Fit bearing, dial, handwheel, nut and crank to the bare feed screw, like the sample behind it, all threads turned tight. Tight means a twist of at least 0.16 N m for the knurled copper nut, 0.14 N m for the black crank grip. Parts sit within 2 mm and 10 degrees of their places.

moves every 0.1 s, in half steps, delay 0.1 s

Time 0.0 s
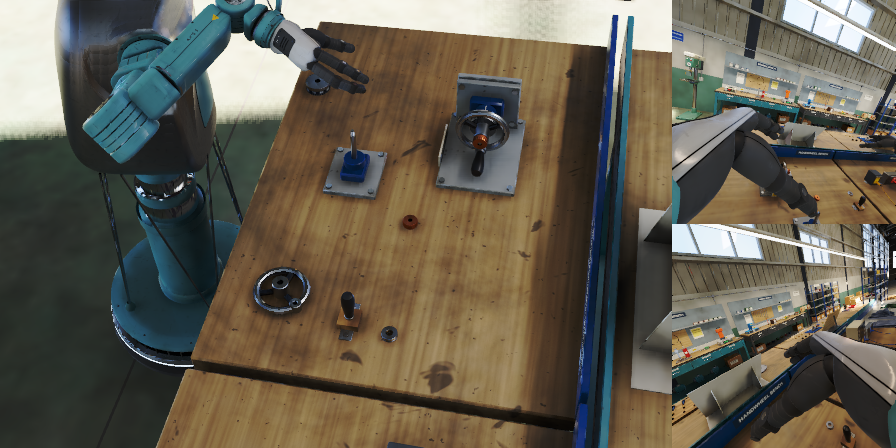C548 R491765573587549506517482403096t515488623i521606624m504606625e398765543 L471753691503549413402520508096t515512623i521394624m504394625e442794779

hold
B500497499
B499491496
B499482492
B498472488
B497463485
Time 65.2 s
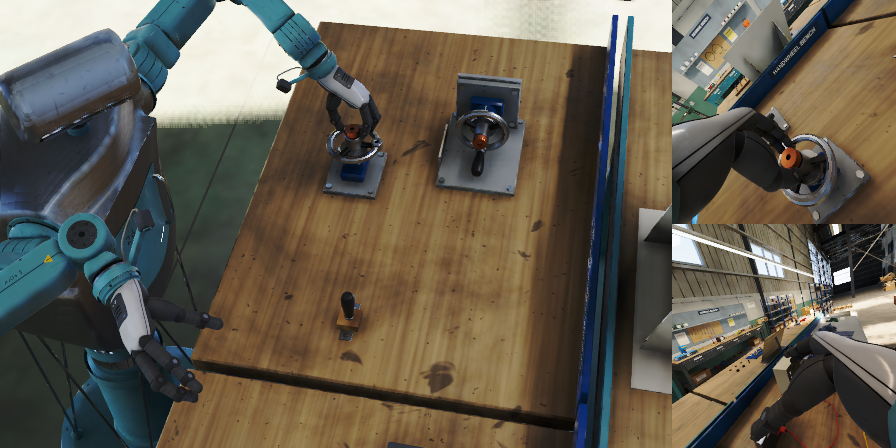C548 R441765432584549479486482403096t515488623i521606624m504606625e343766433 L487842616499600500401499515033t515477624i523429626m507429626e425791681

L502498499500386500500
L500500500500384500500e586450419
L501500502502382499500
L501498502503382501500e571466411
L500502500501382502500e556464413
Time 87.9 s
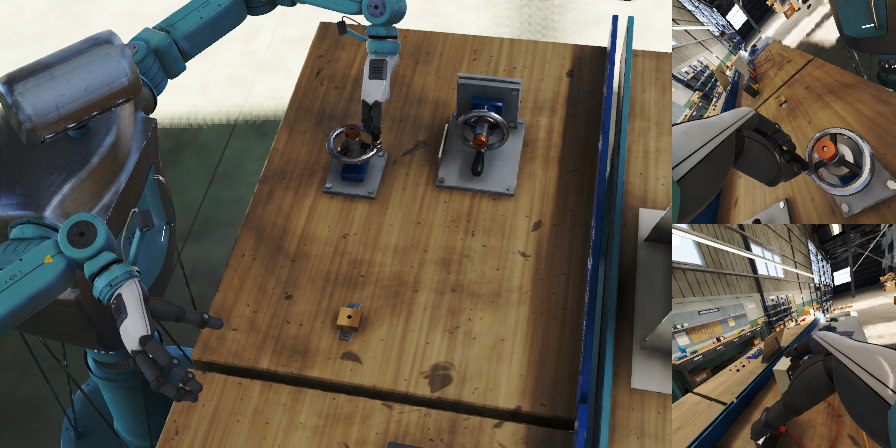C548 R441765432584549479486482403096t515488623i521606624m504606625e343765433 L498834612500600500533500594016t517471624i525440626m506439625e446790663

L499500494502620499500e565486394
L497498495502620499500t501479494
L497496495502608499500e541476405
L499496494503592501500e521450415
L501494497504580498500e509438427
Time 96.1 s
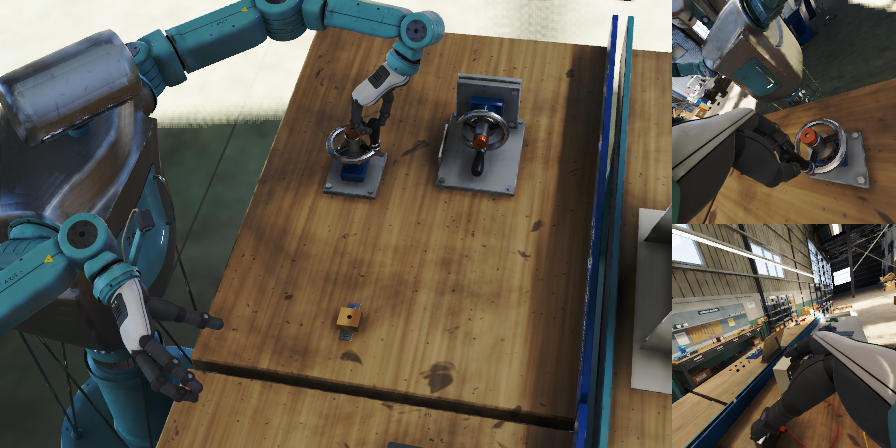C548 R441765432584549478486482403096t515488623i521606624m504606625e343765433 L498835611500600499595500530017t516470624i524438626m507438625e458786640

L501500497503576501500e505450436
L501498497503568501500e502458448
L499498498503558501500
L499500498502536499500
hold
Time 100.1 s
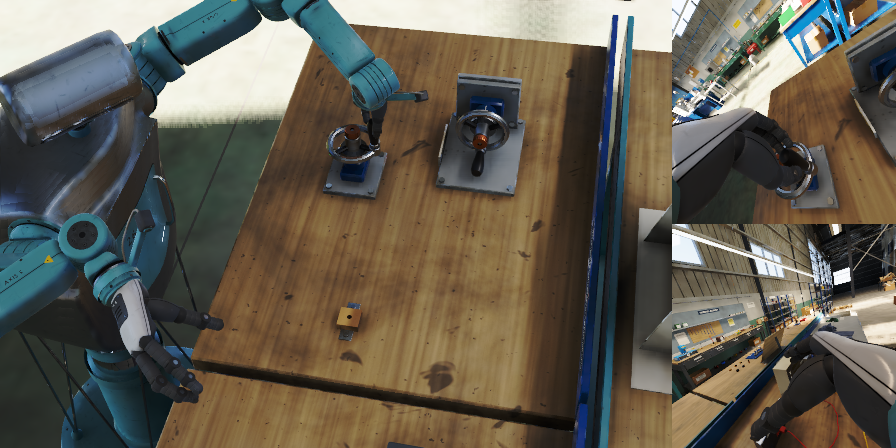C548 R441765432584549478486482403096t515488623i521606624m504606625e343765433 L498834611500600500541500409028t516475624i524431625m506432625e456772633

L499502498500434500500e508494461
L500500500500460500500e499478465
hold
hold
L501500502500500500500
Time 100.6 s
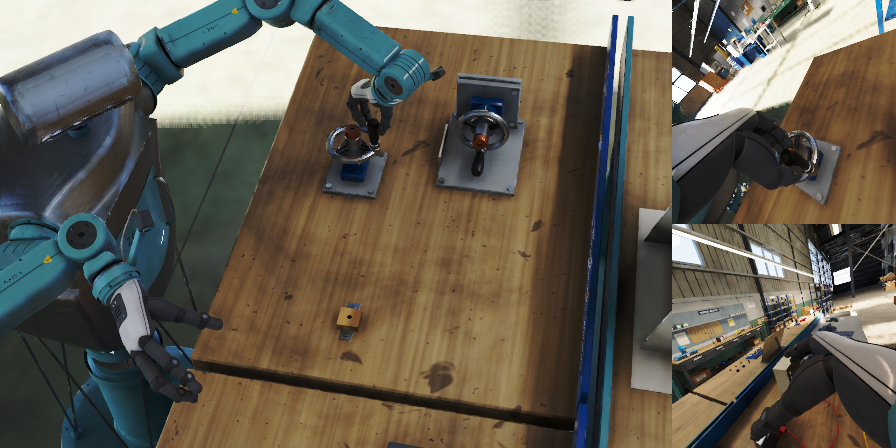C548 R441765432584549479486482403096t515488623i521606624m504606625e343765433 L498834610500600500569500428028t516475624i524431625m506432625e456770627

hold
L500500500
L500500500500502500500t499495500i500504500m500504500
L500502500
L500500500500502500500i500504500m500505500
L500500500500502500500t500501500i500504500m500505500
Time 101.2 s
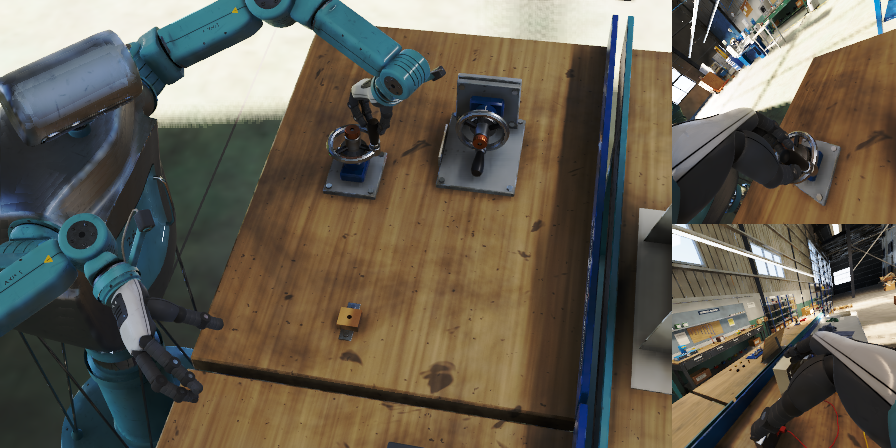C548 R441765432584549479486482403096t515488623i521606624m504606625e343765433 L498834610500600500569500427022t515472624i524434625m506435625e456770627

L500500500500518500500i500504500m500505500
L500500500500538500500i500504500m500499500
L500500500500568500500t500495499i499501500m500502499e485474516
L502500499500598500500t501487497i499504499m500505498
L500500500500616500500t502481494i498507497m499509496
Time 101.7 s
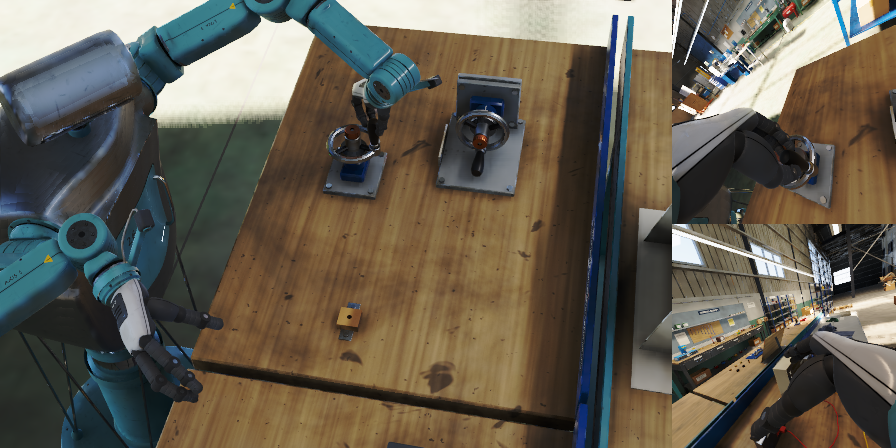C548 R441765432584549479486482403096t515488623i521606624m504606625e343765433 L498835611500600500538500407019t515472624i524437625m506437625e453765631

L500500500500620500500t502480494i499510497m499510496e469486575
L500500500500620500500t501481494e469512597
L500500500498620501500i499510497m500510496e467542613
L500500500498620501500e459560619
L500500500500620500500
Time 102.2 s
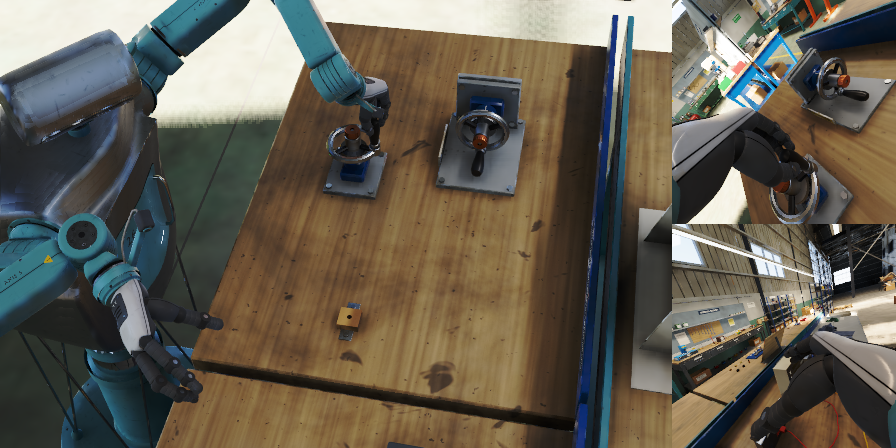C548 R441765432584549479486482403096t515488623i521606624m504606625e343766433 L498835610500600499435499424016t516470624i524438625m506438625e445770656

L500500500500622500500
L500500500500622500500
L500500500500614500500e441548568
L500500500499602498500
L500500500500596500500
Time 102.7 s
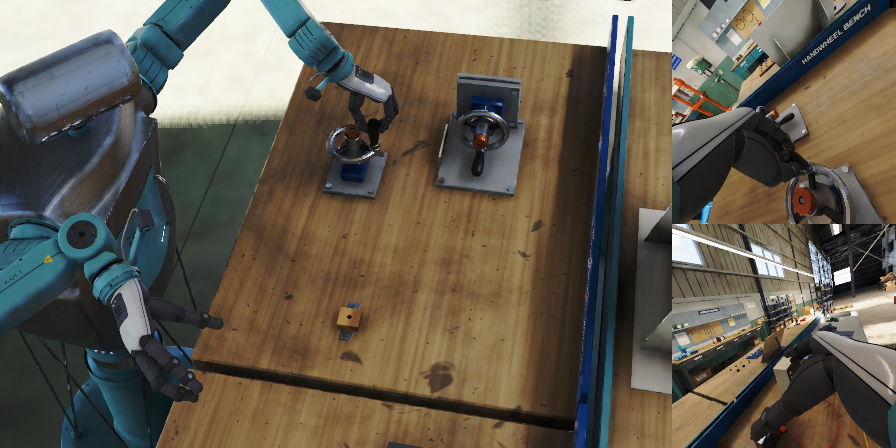C548 R441765432584549479486482403096t515488623i521606624m504606625e343766433 L498835610499600500402499520016t516470624i524438625m506438625e430783676

L500500500500592500500
L500500500500592500500
Re500500500 L500500500500592500500e522522490
Re500500500 L502500499500596500500e538532477
L500500500500602500500
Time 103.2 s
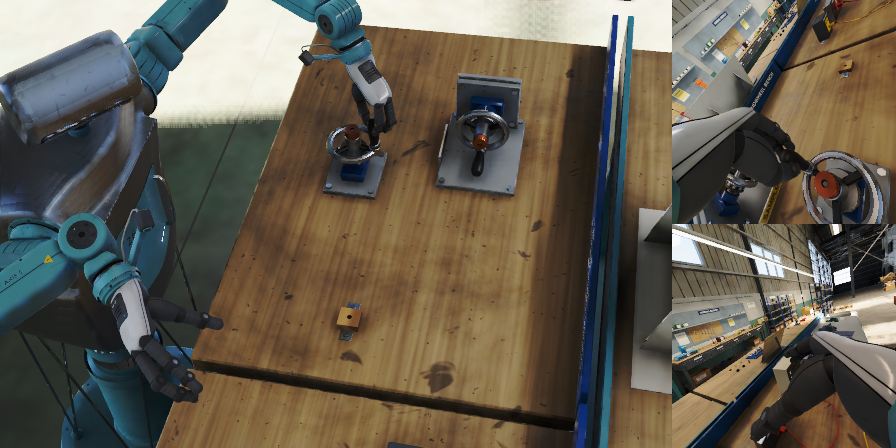C548 R441765432584549479486482403096t515488623i521606624m504606625e343765433 L498835611499600500449499586016t516470624i524438625m506438625e433789676

L500500500500610500500
L500500500500618500500
L499500498500622500500t500481494
L499500498502624499500e575494398
L499500498502624499500
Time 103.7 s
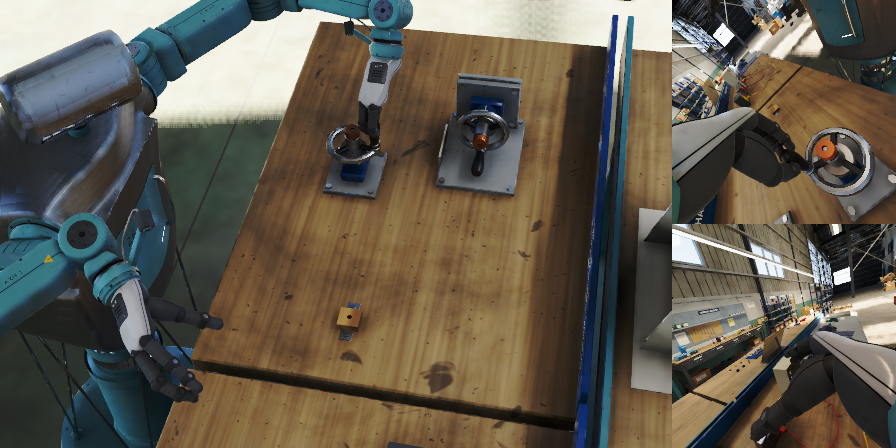C548 R441765432584549478486482403096t515488623i521606624m504606625e343765433 L498835611500600499547501588016t516470624i524438625m506438625e451791656

L499500498502620499500e554488395
L499500498503604501500e534468409
L499500498504588500500e519442420
L500500500504578498500e508440434
L500498500502570499500e504454447
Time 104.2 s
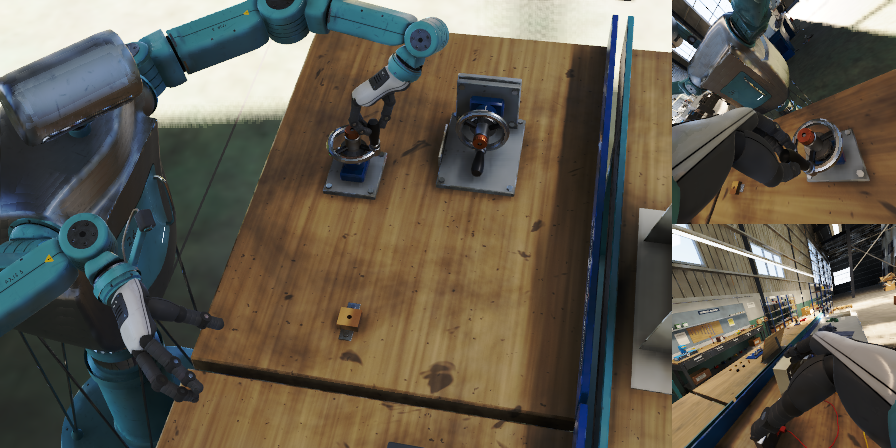C548 R441765432584549478486482403096t515488623i521606624m504606625e343765433 L498835610500600499599500515016t516470624i524439625m506439625e459782634

L500498500502564499500e500464462
L500500500504546498500t499481494i498509497
L500498500504522498500
hold
hold
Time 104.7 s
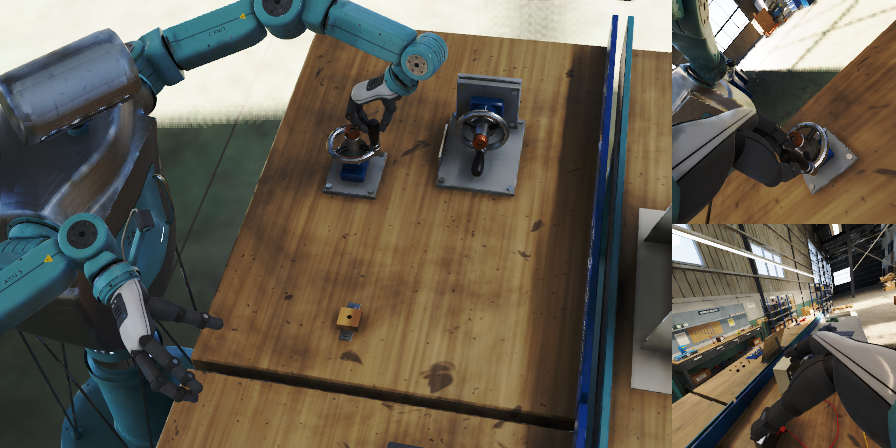C548 R441765432584549479486482403096t515488623i521606624m504606625e343765433 L498835610500600500597500476016t516470624i524438625m506439625e459778629

Lt499482494m500509497
Lt499491498i499504499m500504499
L500500500502496499500t500501500i500499500m500500499
L500500500502480499500m500499500
L500500500502458499500t500501500i500499500m500499500
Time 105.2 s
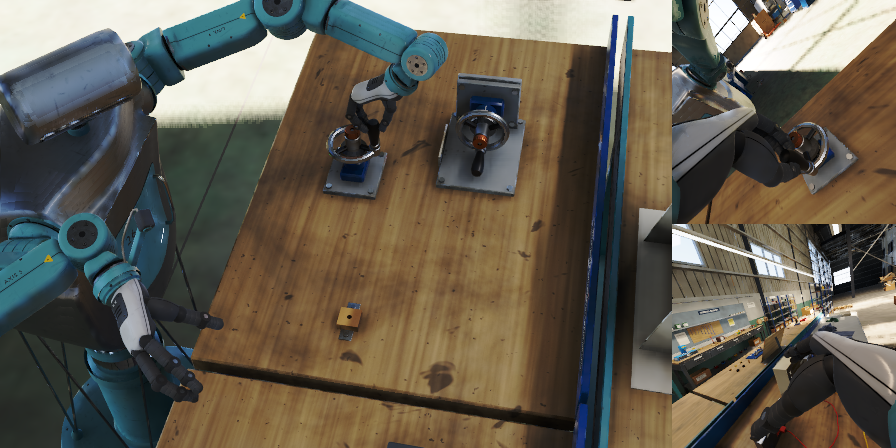C548 R441765432584549479486482403096t515488623i521606624m504606625e343765433 L498835610500600500598500478019t516471624i524437625m506437625e459778630

L501500502502424499500t500502500i500498500m500498500e497522539
L501500502502394499500t500503500i500497500m500497500
L502500504500380500500t500504500i500496500m500496500
L499498503500378500500t500502500m500496500e456512607
L496500502500378500500
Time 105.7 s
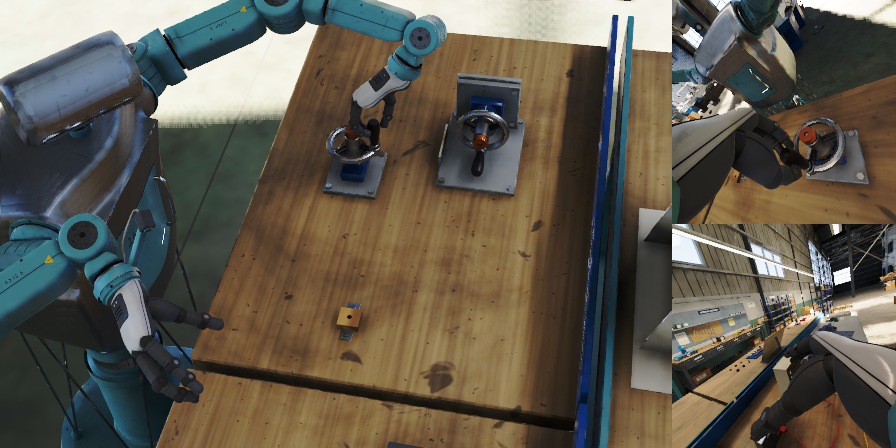C548 R441765432584549479486482403096t515488623i521606624m504606625e343766433 L498835610500600501582499557027t515475624i524433625m506433625e454782648

L499500503500376500500e432516617
L501500502500376500500
L500498500499380498500i499500500
L499498498499390498500
L499500498499400498500e441494548
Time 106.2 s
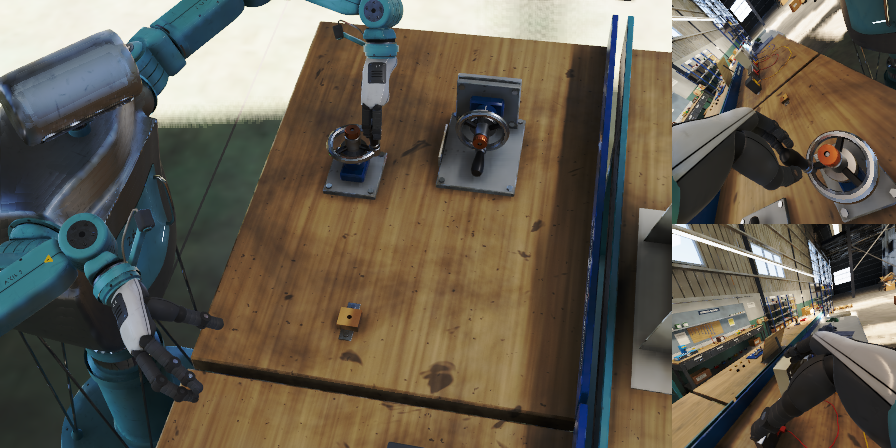C548 R441765432584549479486482403096t515488623i521606624m504606625e343765433 L498835611499600501486499599029t515475624i524432626m506431625e436785672

L500500500499406498500
L497500499497412499500
L497500499497416499500e484506512
L499500498500414500500e500516504
L502500499500408500500e515518495
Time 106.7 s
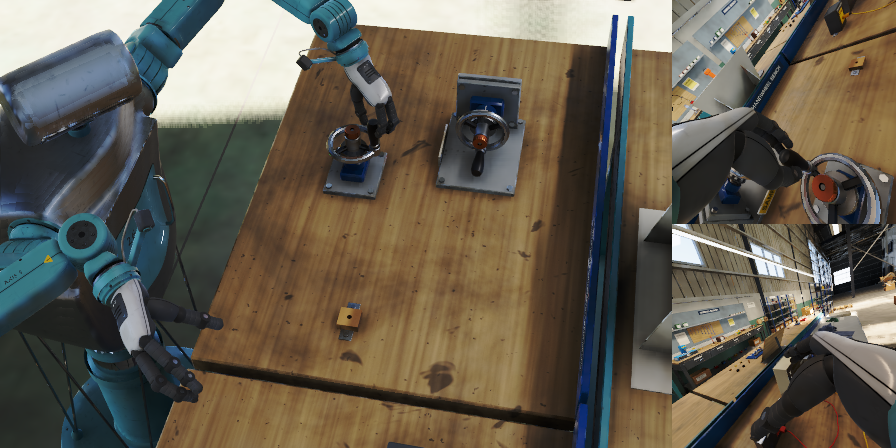C548 R441765432584549479486482403096t515488623i521606624m504606625e343765433 L497835610500600500419500558029t515475624i524432626m506431625e429785677

L503500501500404500500e533512480
L503500501499394498500
L502500499499384498500
L502500499500378500500e570460420
L502500499500376500500e569454407
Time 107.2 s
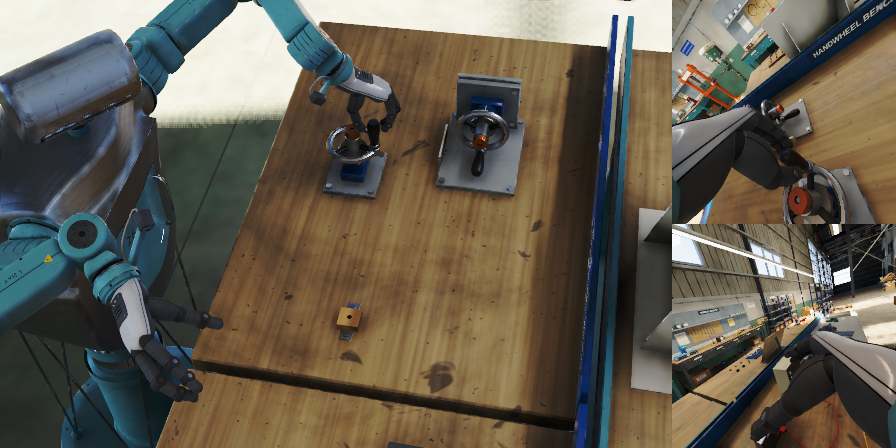C548 R441765432584549478486482403096t515488623i521606624m504606625e343765433 L498835610500600499405499468029t515475624i524432626m506431625e442782666

L500498500503376501500
L498500501503378501500e552464400
L500502500501378502500e540460399
L502498499502376499500e529460402
L500498500502376499500e524480415
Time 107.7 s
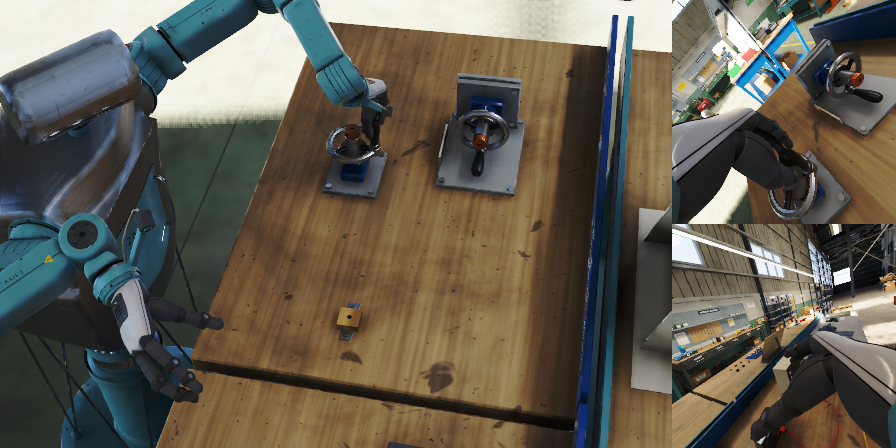C548 R441765432584549478486482403096t515488623i521606624m504606625e343765433 L498835610500600499487499401029t515475624i524432626m506431625e454772641

L500498500500380500500e522502434
L500500500500404500500e515506453
L500502500501432502500e504490458
L500498500500460500500e499478465
hold
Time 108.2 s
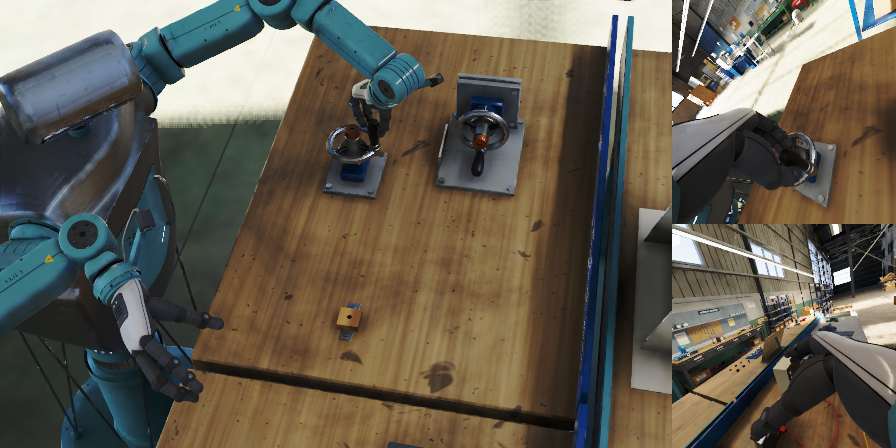C548 R441765432584549479486482403096t515488623i521606624m504606625e343765433 L498835610500600500567500426029t515475624i524432626m506431625e457770627

hold
hold
hold
Lt500499500i500502500m500501500
L500500500500502500500t500495500i500506500m500505500
hold
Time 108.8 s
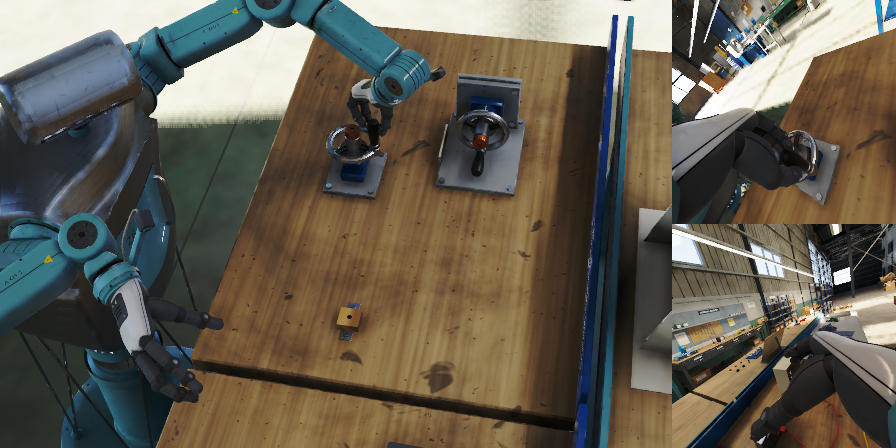C548 R441765432584549479486482403096t515488623i521606624m504606625e343765433 L498835610500600500569500428027t515475624i524433626m506432625e457770627

L500500500500506500500t500495500i500506500m500505500
L500500500500526500500t500496500m500505500
L500500500500550500500t500499500i500502500m500501500
L500500500500580500500t500492497i499505498m500503498e481468520
L500502500500606500500t501483495i499509497m500507497
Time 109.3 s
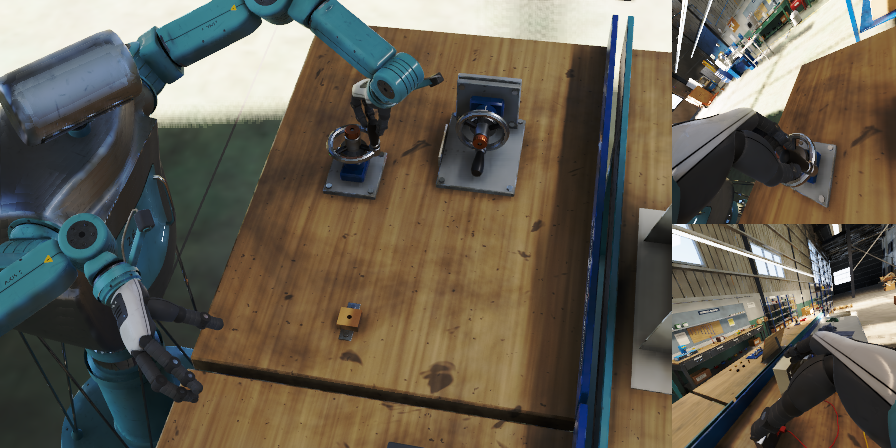C548 R441765432584549479486482403096t515488623i521606624m504606625e343765433 L498835610500600500548500412020t516472625i524437626m506437626e454766630

L500502500500618500500t501479493i498511496m499509496e469474561
L500500500500620500500e471502587
L500500500498622501500t502479493i498511496m499509496e468526606
L500500500498622501500e465552617
L500500500500620500500
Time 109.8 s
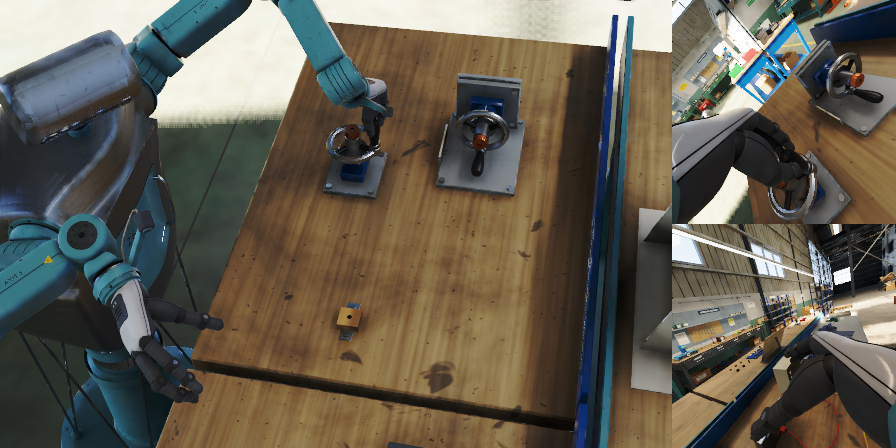C548 R441765432584549479486482403096t515488623i521606624m504606625e343766433 L498835610500600500445499416017t515470624i524438625m505438625e446768652

L501500502499620498500
L500500500500620500500
L500500500500618500500
L501500502500610500500
L501500502500600500500e461530539
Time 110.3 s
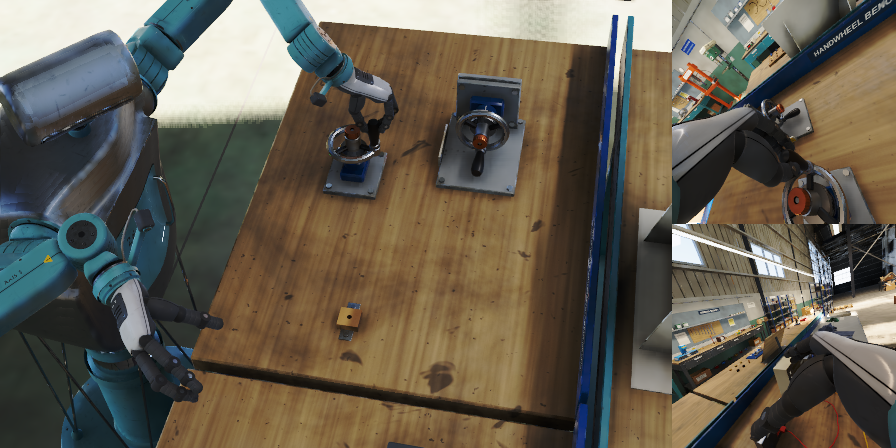C548 R441765432584549479486482403096t515488623i521606624m504606625e343766433 L498835610499600500400499509016t515470624i524438625m505438625e431782675

L500500500500594500500
L500500500500592500500
L503500501498590501500e514522496
L503500501500594500500e530532488
Re500502500 L502500499500598500500t501480493e543536475
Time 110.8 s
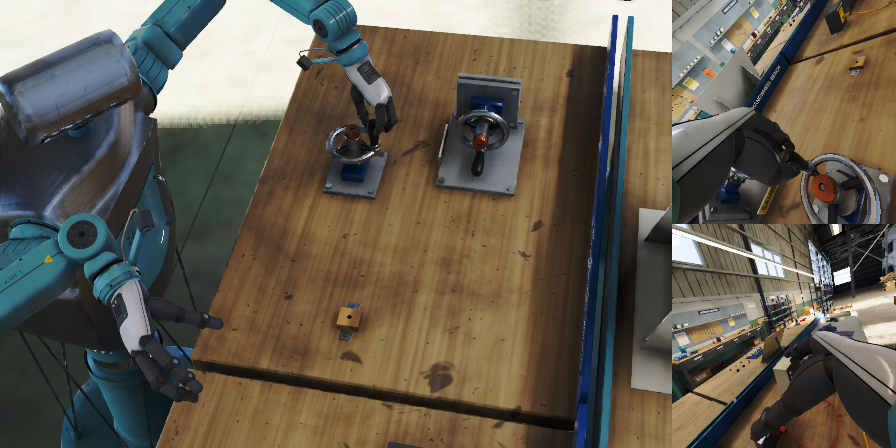C548 R441765432584549479486482403096t515488623i521606624m504606625e343766433 L498835611499600500440500580016t516470624i524438625m505438625e431788676

L500500500500604500500
L500500500500614500500
L501500497500620500500
L500500496501624502500
L498500496503624501500e575488391
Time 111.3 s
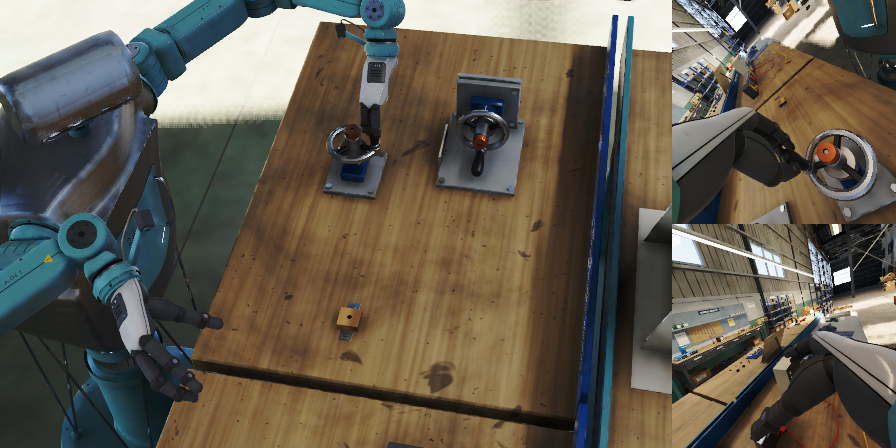C548 R441765432584549479486482403096t515488623i521606624m504606625e343766433 L498835611500600499534500594016t516469624i524438625m505438625e449792660

L498500496503624501500
L498500496503616501500e548480395
L498500496503598501500t499480493i498512496m501508497e529460413
L499500498503582501500e517442423
L499498498504576500500e507448437
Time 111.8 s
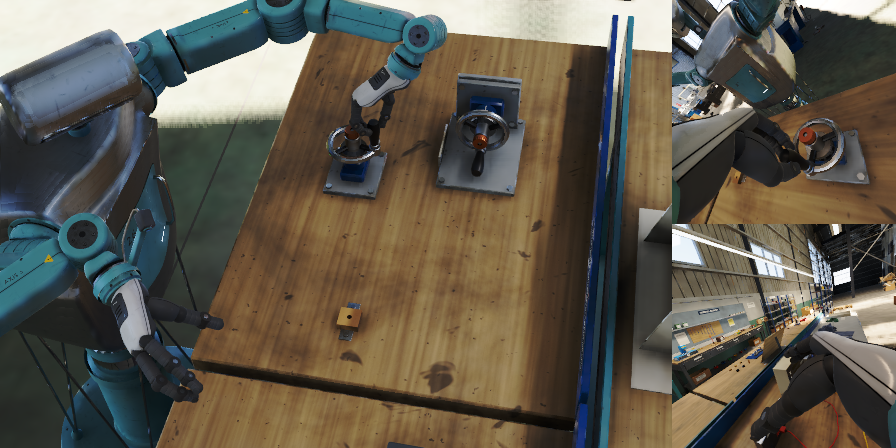C548 R441765432584549478486482403096t515488623i521606624m504606625e343765433 L498835610500600499597500523016t516469624i524438625m506438625e459784636

L500498500504568500500e501458451
L500498500502558499500
L500498500502536499500
hold
L499498498503504501500
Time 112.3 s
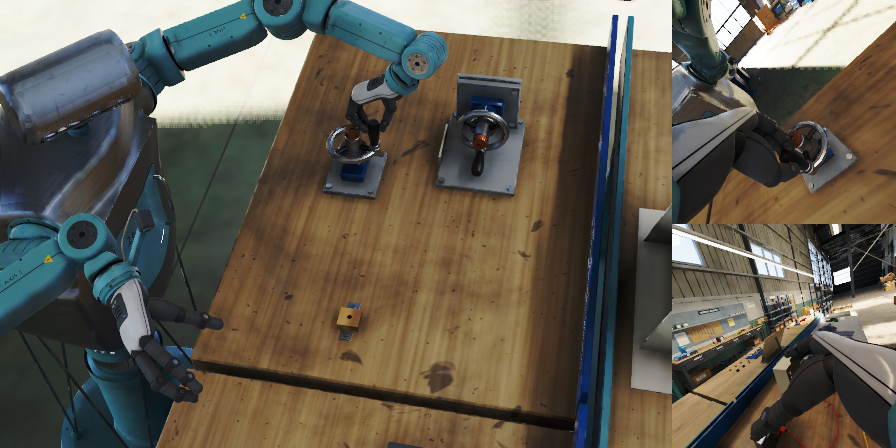C548 R441765432584549479486482403096t515488623i521606624m504606625e343765433 L498835610500600499597500476016t515469624i524438625m507438625e459778630

hold
hold
L500500500502498499500t501485495i498509497m499507497
L500500500500494500500t500495499i499503499m500502499
L499498498500480500500t500501500i500499500m500499500
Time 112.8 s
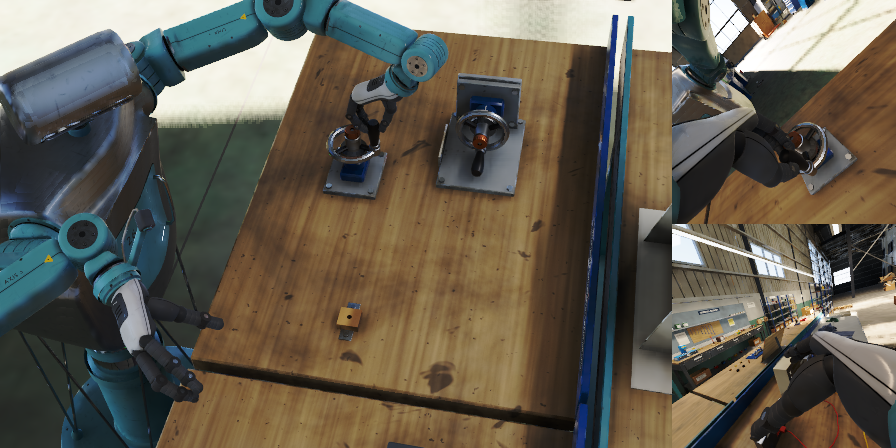C548 R441765432584549479486482403096t515488623i521606624m504606625e343765433 L498835611500600501597500476017t514470624i524438625m506437625e459778630

L499500498500458500500t500501500i500499500
L500500500500424500500t500501500i500498500m500498500
L500500500500396500500t500502500i500498500m500498500
L501500502500384500500t501504500i500496500m500496500e472520591
L499500503500380500500t501504500
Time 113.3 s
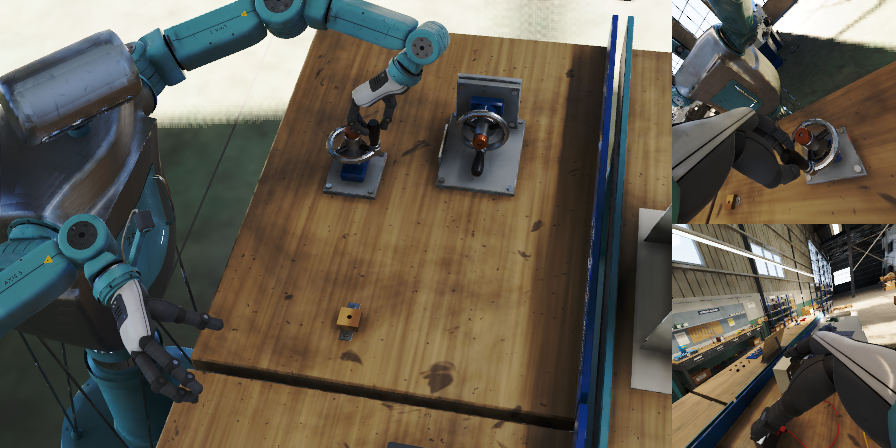C548 R441765432584549479486482403096t515488623i521606624m504606625e343765433 L498835610500600501593500537023t514473624i524435626m507435625e457782642

L499500503500380500500t501502500i500497500
L500498500499380498500m500499500
L500500500499380498500
L498500501497380499500
L498498501497390499500
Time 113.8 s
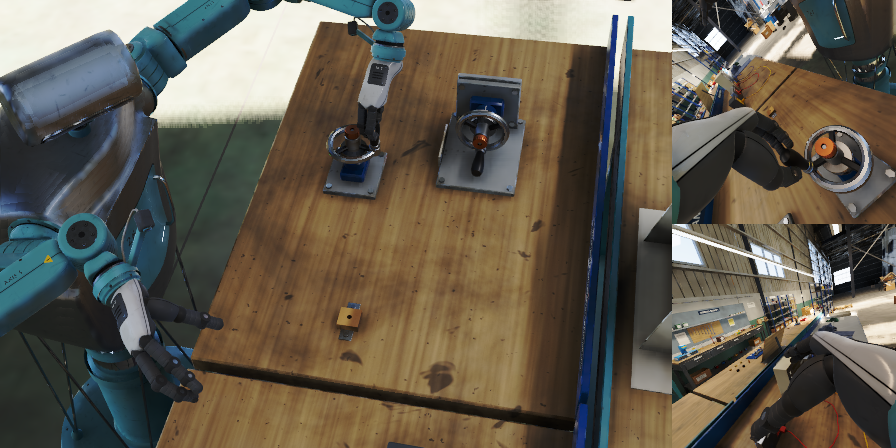C548 R441765432584549479486482403096t515488623i521606624m504606625e343766433 L498835611499600501510499599029t515475624i524431626m507432625e440783668

L499498498499400498500
L499500498500406500500
L499500498498410501500
L499500498497412499500e479508517
L499500498499412498500e495520509
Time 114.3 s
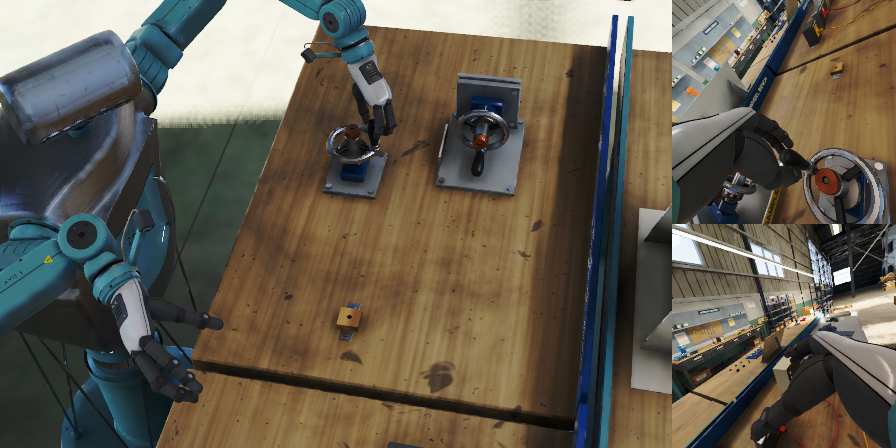C548 R441765432584549479486482403096t515488623i521606624m504606625e343766433 L498835610499600500430499571029t515475624i524431626m507432625e429784677

L500500500500410500500e514520496
L503500501500404500500e531510481
L503500501500394500500
L502500499500384500500
L502498499500380500500
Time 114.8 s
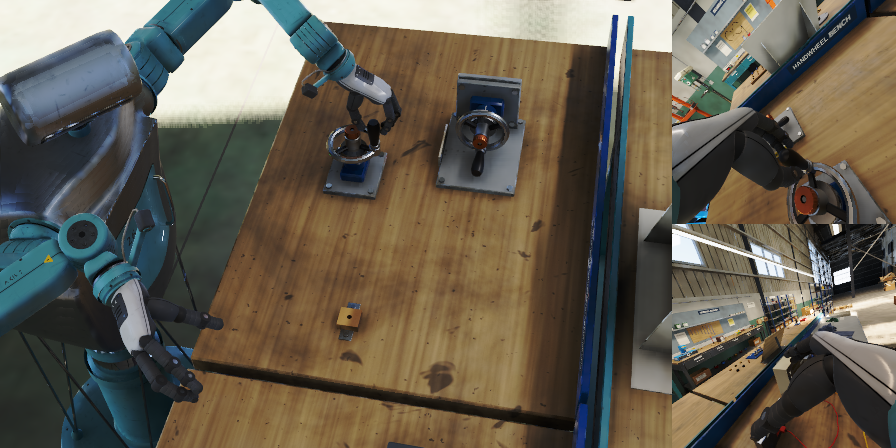C548 R441765432584549479486482403096t515488623i521606624m504606625e343765433 L497835610499600499400499491029t515475624i524431626m507432625e438784670

L502500499502378499500e569460412
L500500500502378499500
L500500500503378501500e551460403
L500502500501380502500e540456399
L500498500502380499500e531462403
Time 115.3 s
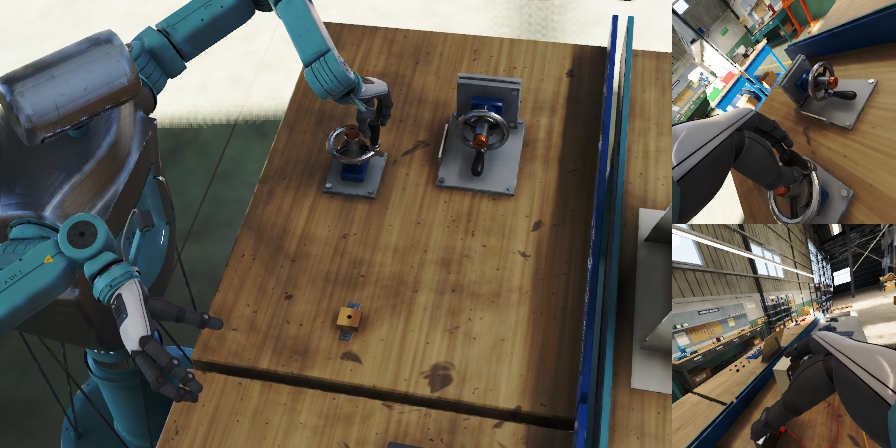C548 R441765432584549478486482403096t515488623i521606624m504606625e343765433 L498835610500600499462499407029t515475624i524431626m507432625e452774646

L500498500502380499500e527484416
L500498500500386500500e521496432
L500500500500408500500
L500500500500436500500
L500500500500466500500
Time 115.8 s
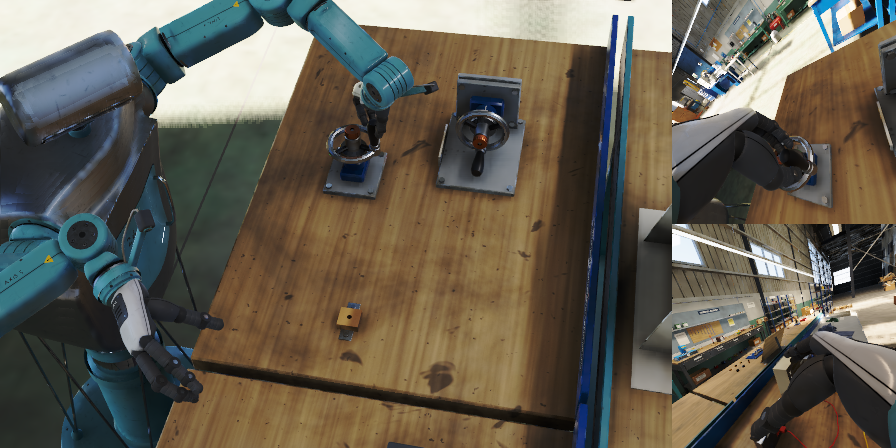C548 R441765432584549479486482403096t515488623i521606624m504606625e343765433 L498835610500600500554500416029t515475624i524431626m507432625e457774632

hold
hold
Li500501500m500501500
L501500502500502500500t500495500i500506500m500505500
hold
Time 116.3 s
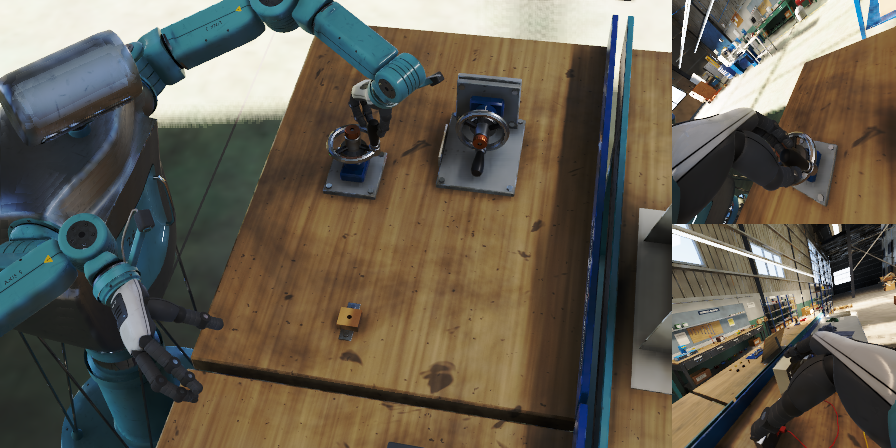C548 R441765432584549479486482403096t515488623i521606624m504606625e343766433 L498835610500600500562500421028t515475624i524432626m507432625e457774631

L500500500500502500500i500506500m500505500
L500500500500506500500t500501500i500506500m500505500
L500500500500526500500t500495499i499504499m499503499
L500500500500550500500t502482494i498509496m499508496e490480511
L501500497500582500500t503470488i497513494m499512493
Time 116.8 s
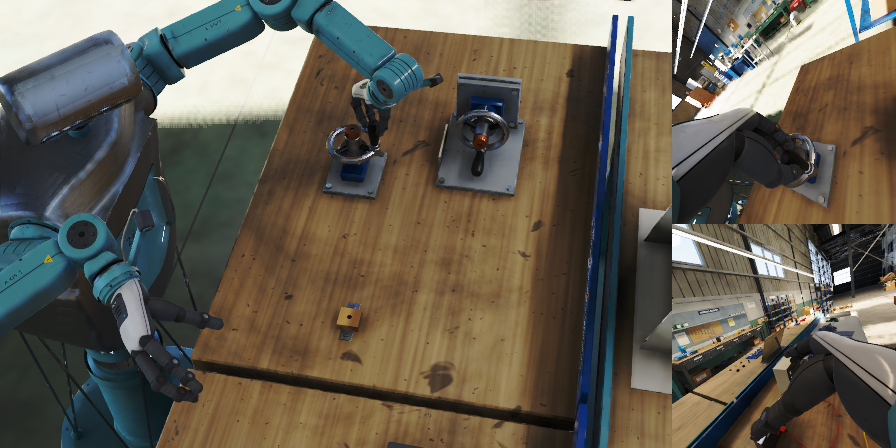C548 R441765432584549479486482403096t515488623i521606624m504606625e343766433 L498835611500600500551500414019t515472624i524438626m506438625e456773633

L500500500500606500500t502472490m500511495
L500498500500618500500t502473490i498514495m500512495e469478561
L501498502500620500500t502470488i497516494m499514494
L501500502500620500500
L500500500498622501500t502470487
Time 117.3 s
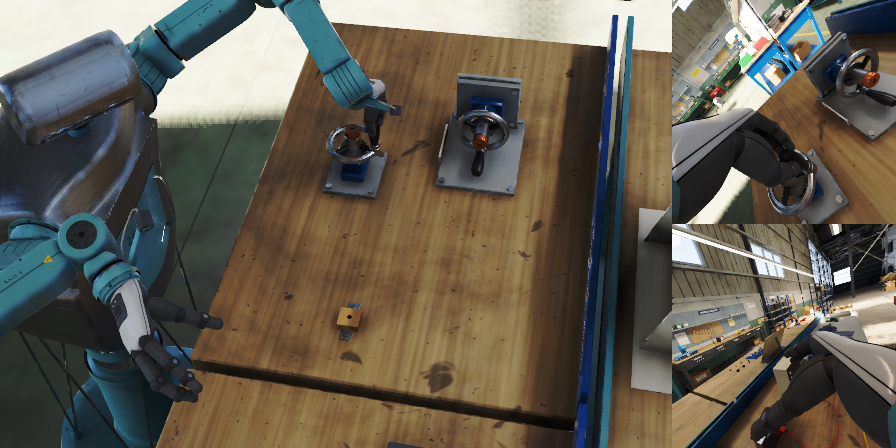C548 R441765432584549479486482403096t515488623i521606624m504606625e343766433 L498835610500600500456500410016t516469624i524438625m506438625e448769650

L500500500498622501500
L500500500500620500500e439560604
L500500500500618500500
L500500500500616500500
L500500500500606500500
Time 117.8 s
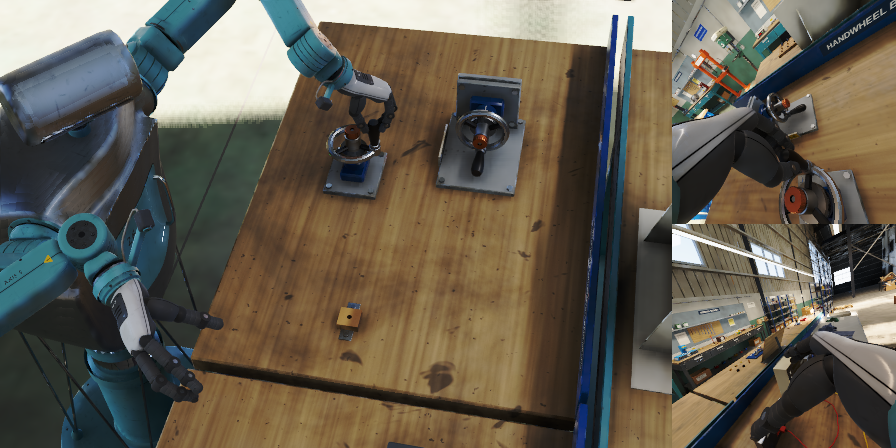C548 R441765432584549479486482403096t515488623i521606624m504606625e343766433 L497835610499600500400499497015t516469624i523438625m505439625e433782674

L500500500500596500500t501471488
L502500499500592500500
L502500499500592500500
L502498499499590498500
L502500499500594500500
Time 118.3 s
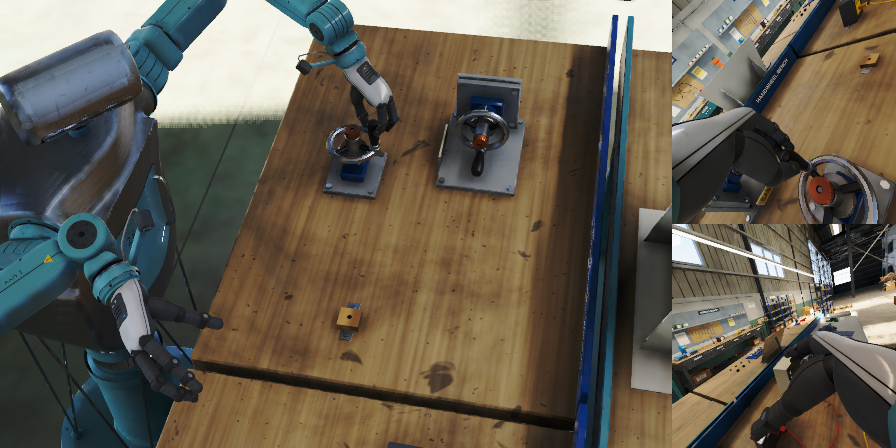C548 R441765432584549479486482403096t515488623i521606624m504606625e343766433 L497835611499600500433500574015t516469624i523438625m505439625e430788677

L502500499502600499500t500471488m501513494
L502500499500608500500
L501500497500616500500
L501500497500622500500
L499500498502624499500t498471488
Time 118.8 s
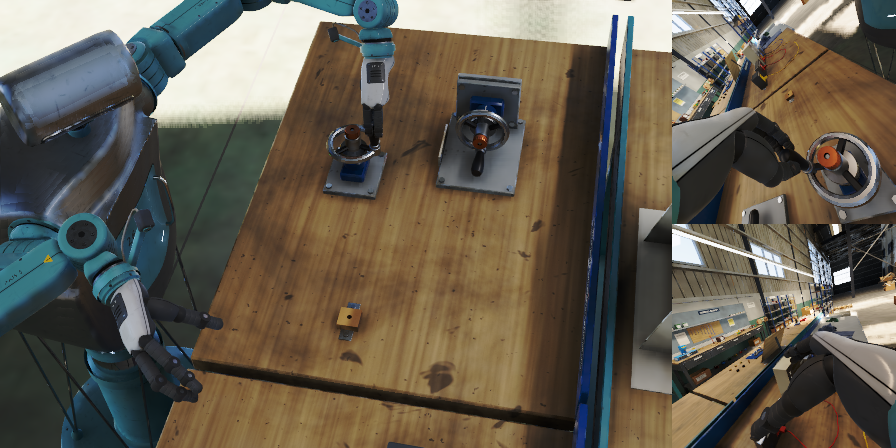C548 R441765432584549479486482403096t515488623i521606624m504606625e343765433 L498835611500600500521500598016t517469624i523438625m506439625e446789663

L499500498503616501500e566498398
L497498499503594501500
L497498499503566501500t493472487i498518493m500512494
L496498502503534501500t489472487i498519493m500510494
hold
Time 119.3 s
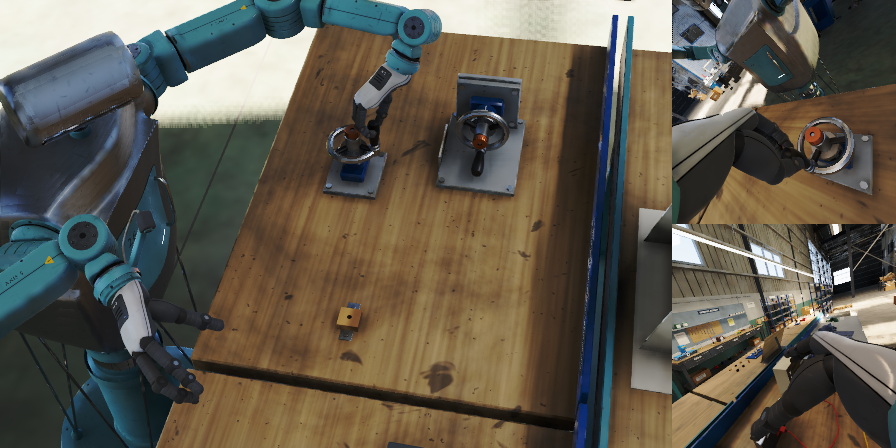C548 R441765432584549479486482403096t515488623i521606624m504606625e343766433 L498835610500600499585501553013t525467623i523436626m506441624e457790645

Lt485473488m500509495
Lt484473488
Lt491482493i499513496m500506497
Lt497496499i500503499m500501499
L498498505503502501500t500501500i500499500m500499500
L497498504503500501500t500501500i500499500m501498500
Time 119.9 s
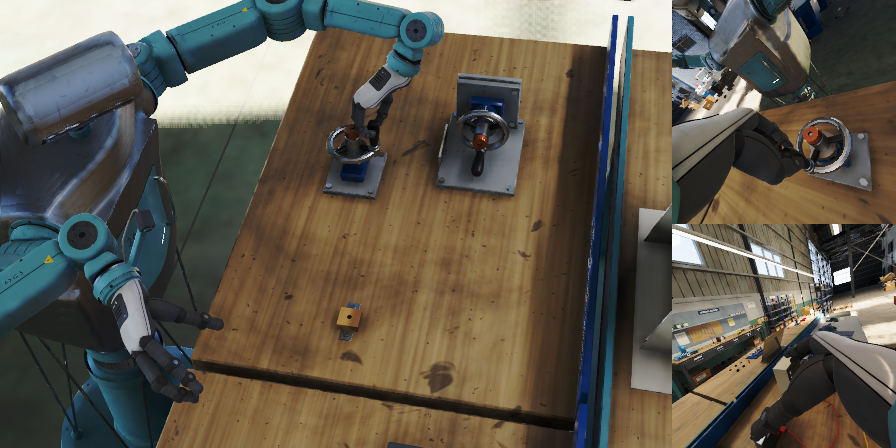C548 R441765432584549479486482403096t515488623i521606624m504606625e343766433 L498835610500600499586500552015t525468623i522434626m504441624e457789645

L497500504503494501500t500502500i500499500m501498500
L497500504503476501500t500502500i500498500m500497500
L497500504503460501500t497505500i500496499m500493500e480496536
L497500504502450499500t493505500i501497499m501492500
L498500501500448500500t492504501i501499500m502493501
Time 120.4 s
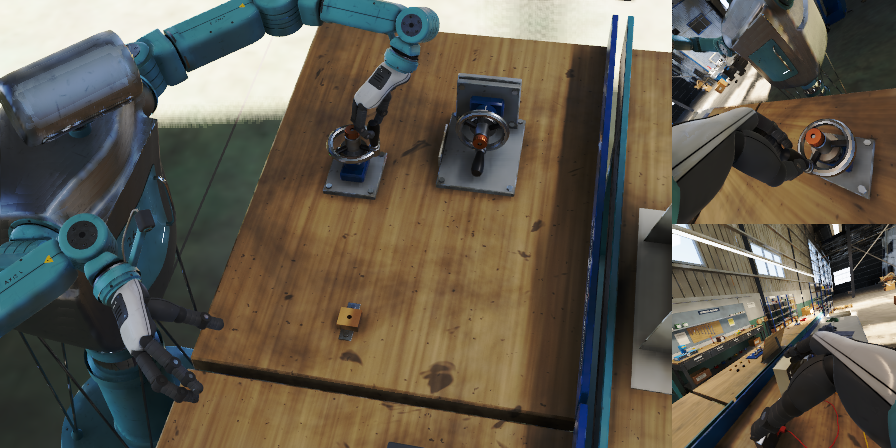C548 R441765432584549479486482403096t515488623i521606624m504606625e343765433 L498835610500600500570500571026t522473624i522431625m505433624e453789651

L500500500500446500500t494502501m501498501
L500500500500450500500i501501500e473494542
L500500500500470500500t498500500m500501500
L498500501498490501500
L500502500
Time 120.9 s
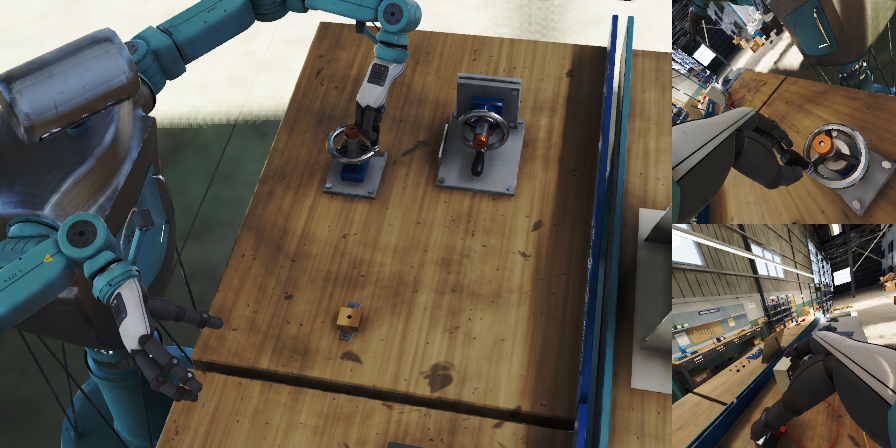C548 R441765432584549479486482403096t515488623i521606624m504606625e343765433 L498835610500600500543500590029t516475624i524431625m506431625e448789660

hold
Lt499496500i500503500m500504500
Lt499495500i500504500m500505500
L500500500502502499500i500504500m500505500
Lt500496500i500504500m500505500
